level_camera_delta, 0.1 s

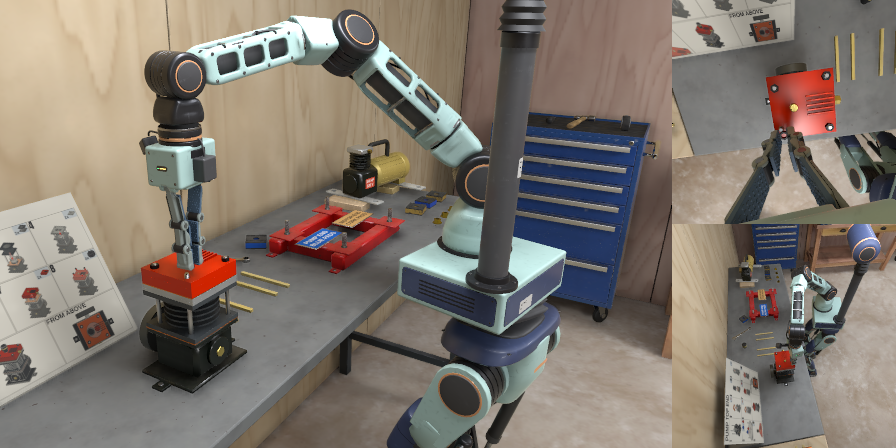R -228 367 860, 0 100 0, 39 0 92, 12. Base. Camera 605, 1 34 94, 100 -2 0

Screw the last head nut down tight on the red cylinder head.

R497500495499499501488 B500500500
